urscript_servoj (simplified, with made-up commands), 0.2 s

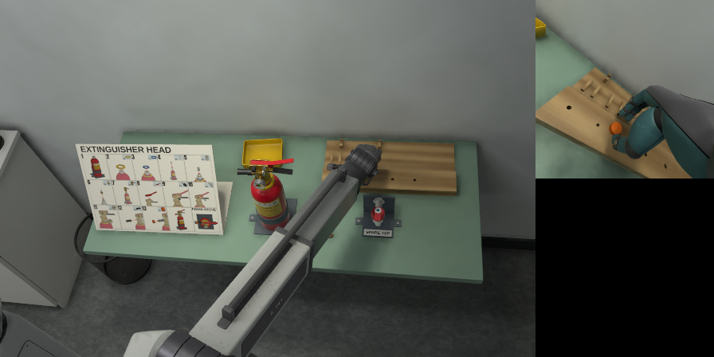R joints 13 72 233 18 -38 -30, 817 -132 62, 0 0 -100, 100 10 0, 34, tips 15 23 122, 23 72 123, 6 72 123, -9 32 78, -18 32 70. Torso joints 708. Base. Camera -136 -367 1557, 48 28 -83, 29 -94 -15
servoj([0.2341, 1.2499, 0.233, 0.3216, -0.6562, -0.5271])
rq_move(162)
set_thumb([0.015, 0.023, 0.122])
set_index([0.023, 0.072, 0.123])
set_middle([0.006, 0.072, 0.123])
set_ring([-0.009, 0.032, 0.078])
set_little([-0.018, 0.032, 0.070])
set_torso([0.708])
set_base([0.000, 0.000, 0.0000])

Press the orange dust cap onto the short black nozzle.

servoj([0.2351, 1.2328, 0.237, 0.3370, -0.6424, -0.5507])
rq_move(164)
set_thumb([0.015, 0.024, 0.122])
set_ring([-0.009, 0.031, 0.077])
set_little([-0.017, 0.033, 0.070])
